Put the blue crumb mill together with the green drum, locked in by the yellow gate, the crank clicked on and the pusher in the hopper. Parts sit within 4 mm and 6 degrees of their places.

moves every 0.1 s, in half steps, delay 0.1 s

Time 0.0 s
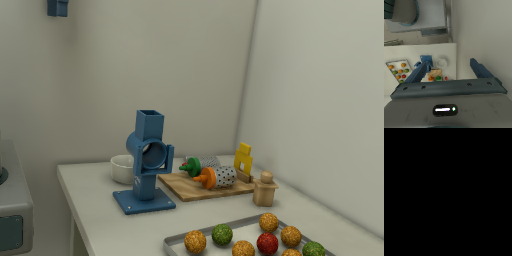C514 R421498462500600500449500586110e407435376

hold
R515514502501500498500
R537534507500500496500
R563560510500500491500
R584580514500500488460
R596590516501500487460
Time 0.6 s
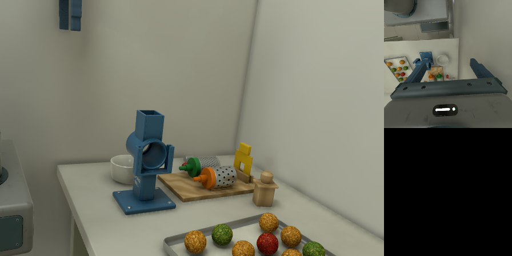C514 R431507464504600500449502586108e407435379

R600594517502500485460
R600594517502500485472
R600594517502500485500
R602594518502500485500
R602594518502498485500
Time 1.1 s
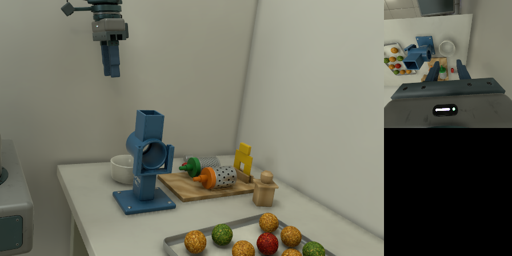C514 R456531468516599500450508586042e411434396

R600594517502498485500
R600594517502500485500
R602594518502500485500
R602592518502500485500
R600590517503500486500e549550598
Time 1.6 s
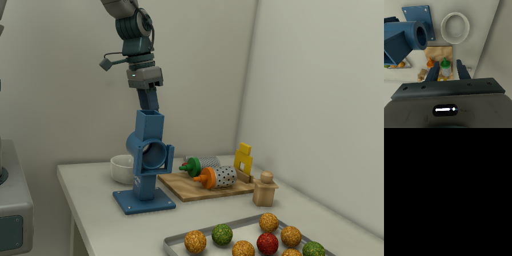C514 R480553472527596501450513586042e421440421

R596588516503500486500e550556592
R579574514502500488500
R558554511500500491500
R533528507501498494500
R514512503
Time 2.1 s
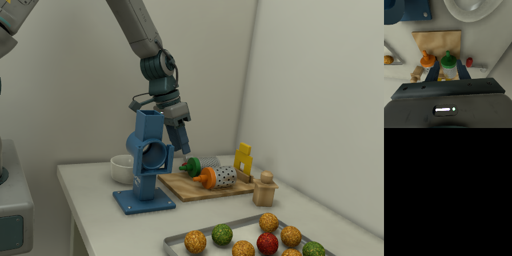C514 R502575476537593502452517586042e434453441

hold
hold
hold
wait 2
R501516498
R504534497
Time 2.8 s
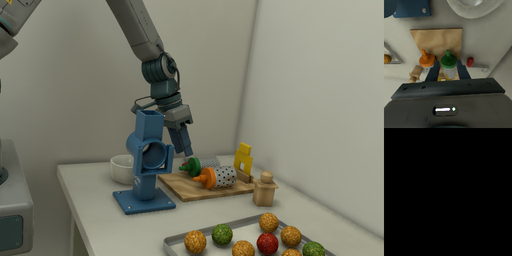C514 R503575477538592503452517586042e435454442

R510542499
R512538500
R512534500
R511530501
R506518501
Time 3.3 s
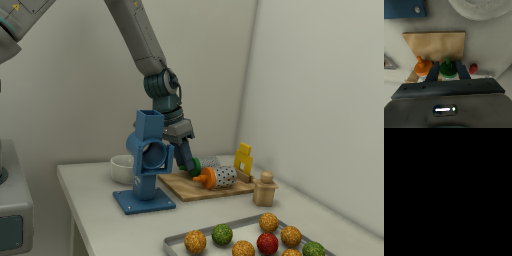C514 R506585476538593503452517586042e439460448

R503506499
hold
R500498500500500500460
R500498500500500500460
R500500500500500500470
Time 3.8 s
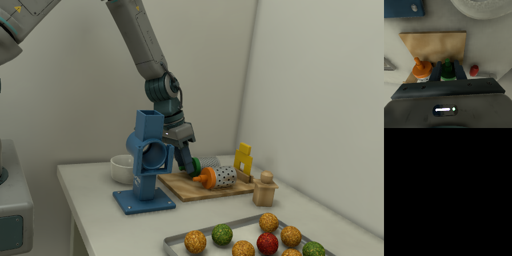C514 R506587477538593503452517586018e440461449

hold
hold
hold
R500470500
R503442499
R509428496499496506500
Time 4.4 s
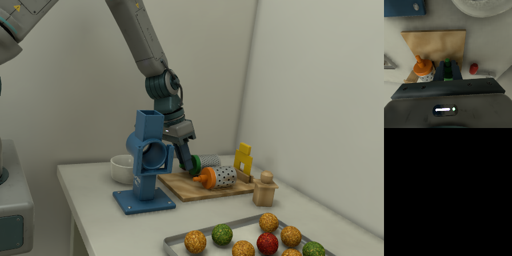C514 R507583477538593503451517586017e439460448

R519434490498492512500
R539442478495484525500e553478424
R553446463493476533500e576494421
R561452443491462536500e581502419
R561456426491450534500
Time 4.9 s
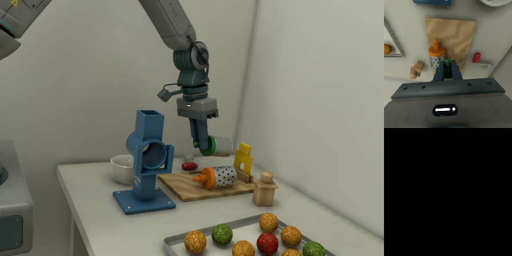C514 R515567471519598502437511577017e448453431

R551466412492442527500
R543476402493438517500
R532486397495434509500
R524492394498432504500
R513496393504430502500
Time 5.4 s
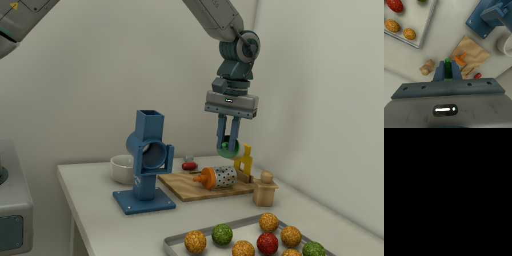C514 R527560447500600500405500532017e462454412

R504496393508432502500
R489492396515434502500
R475488401523438504500
R458482411530444508500
R449480424534454509500
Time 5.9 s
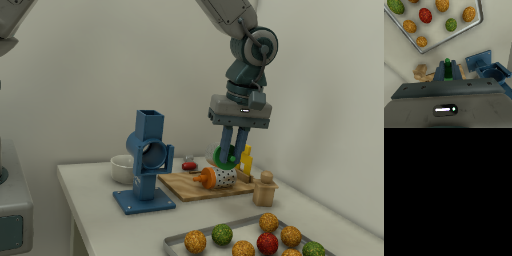C514 R525558420495599513404499474017e460450391

R452482446529466509500
R464486466523478508500
R481494485
hold
hold
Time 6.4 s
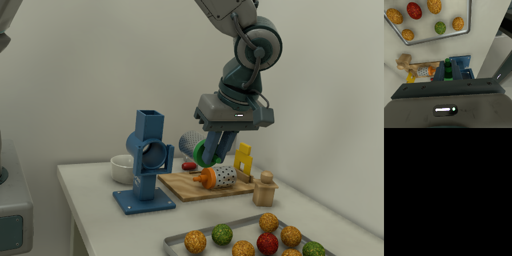C514 R516555409484594530412500453017e455448376

R499498502500500500500
hold
hold
hold
R481516494502498501500
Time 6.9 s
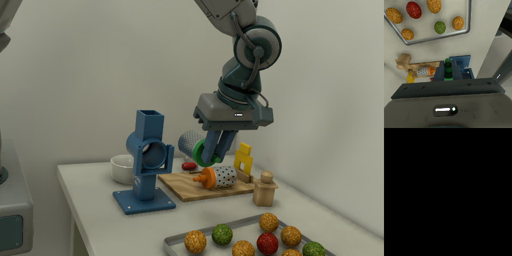C514 R515555410484594530412500453017e455448376

R458530488
R441538486
R439538487
R447532496
R458522509500498500500
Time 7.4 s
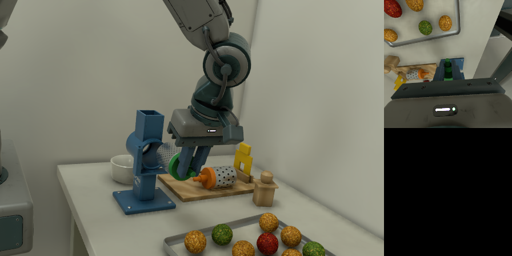C514 R503563407484594531412500452017e452447375

R469510524
R477502533
R481498535
R484498530
R489500519502500501500
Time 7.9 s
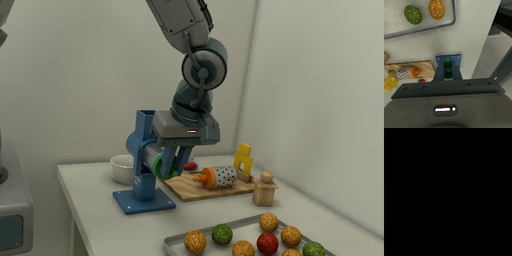C514 R497565413484594530412500452017e450445377

hold
hold
hold
R488498521
R477498542
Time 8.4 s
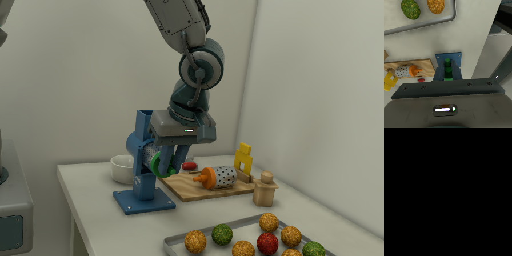C514 R495565416483594531412500452017e450445378

R469500556
R469500556
R473498549
R478498540
R485498524
